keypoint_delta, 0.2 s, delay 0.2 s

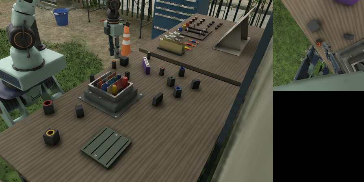R -102 563 1094, 0 100 0, 63 0 -77, 35. Base. Camera 660, 3 60 80, 100 -5 0

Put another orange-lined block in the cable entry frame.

R499505500501500500501500501 B500500500
